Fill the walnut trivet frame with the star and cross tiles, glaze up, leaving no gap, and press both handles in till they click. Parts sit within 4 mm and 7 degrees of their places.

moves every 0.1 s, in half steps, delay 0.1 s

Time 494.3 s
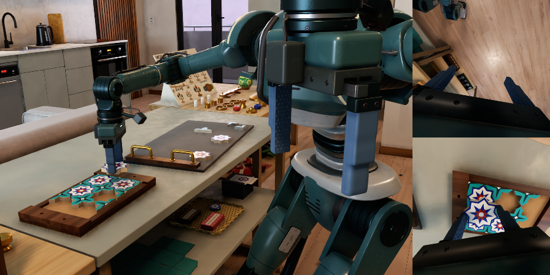C516 R434602510500600500496500400067e470547574 L525537344500600500536500407110e597498360

R483526434
R489530457
R494530480
R498524494
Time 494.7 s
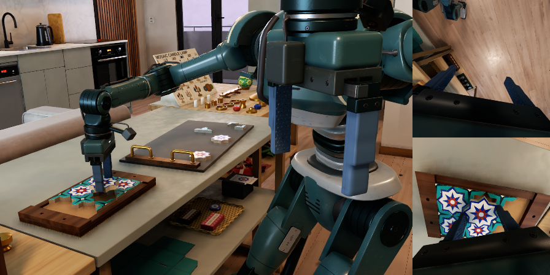C516 R431608498500600501495501400067e466551564 L525537344500600500536500407110e597498360

R501512502
hold
R500500500
hold
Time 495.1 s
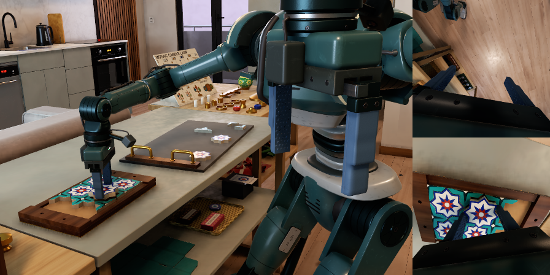C516 R431610498500600500495500400067e467552564 L525537344500600500536500407110e597498360

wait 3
R500500500
R501504502499502498500
R501506502
R501506502
R502506499
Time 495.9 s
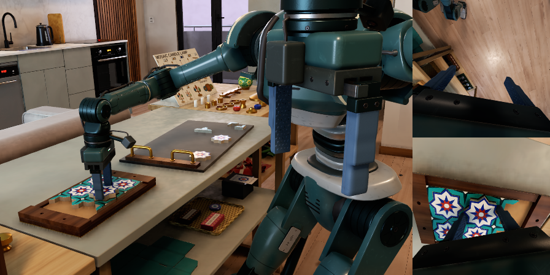C516 R431612498500600500494500400067e467552564 L525537344500600500536500407110e597498359

R500506500
R500504500
R500504500
hold
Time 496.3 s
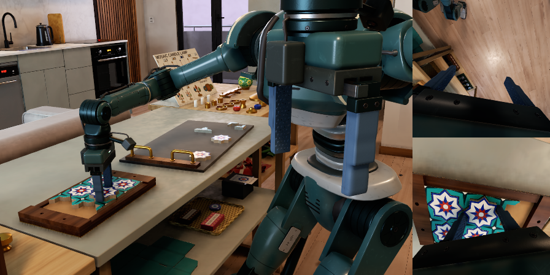C516 R431613498500600500494500400067e467553564 L525537344500600500536500407110e597498359

hold
hold
R500500500500500500514
hold
hold
